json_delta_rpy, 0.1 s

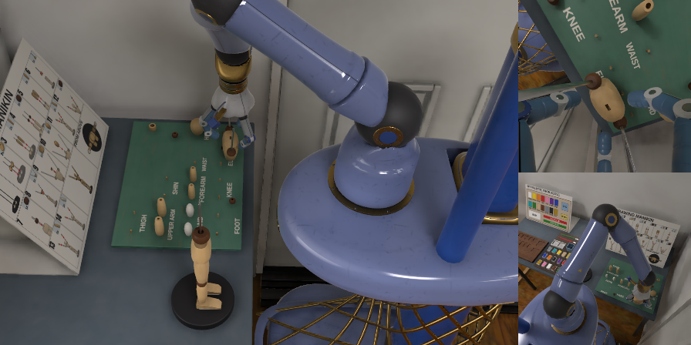R 318 -264 76, -1 -1 -100, 57 -82 0, 61, tips 0 -38 140, 33 19 140, -33 19 140. Base. Camera 315 808 1160, -4 -66 -75, -100 1 5

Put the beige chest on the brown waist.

{"arm": {"position": {"x": 0.4, "y": -0.2, "z": -8.7}, "rotation": {"roll": 0.1, "pitch": -0.2, "yaw": 0.0}, "grip": 0.36}}
